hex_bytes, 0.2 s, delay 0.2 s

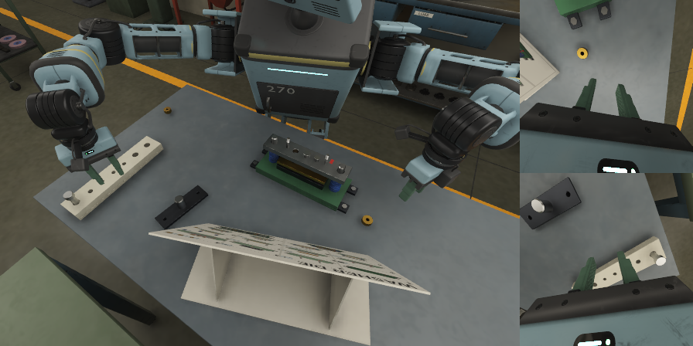R -393 522 403, 0 100 0, -81 0 -59, 40. L 350 519 341, 0 100 0, 87 0 49, 37. Base. Camera 650, -1 79 61, 100 2 0

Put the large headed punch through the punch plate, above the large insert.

70C9E7834800800800A3C800800800800800800AA9800800800
